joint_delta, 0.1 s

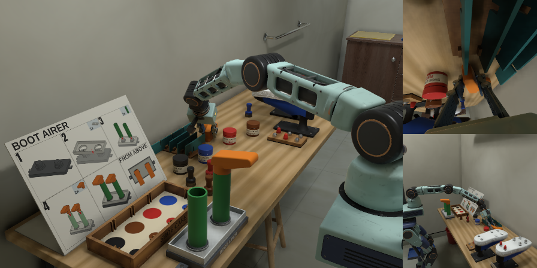R joints 24 79 0 41 -47 42 -98, 703 -446 31, 18 -62 -77, 96 27 1, 30. Torso joints 359. Base. Camera -39 795 663, 49 -77 -41, -85 -53 0

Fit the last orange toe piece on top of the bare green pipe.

R500500500501500499501484 B500500500
